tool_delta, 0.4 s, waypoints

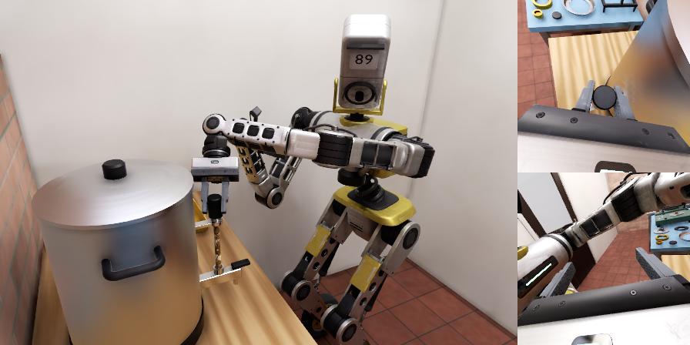R 103 356 997, 77 7 -63, -64 6 -77, 110. L -105 417 756, 1 71 -71, -100 0 0, 33. Base. Camera 702, 0 40 92, 100 0 0

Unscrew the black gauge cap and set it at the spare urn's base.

R500500500 L536484478472500527489 B499500500
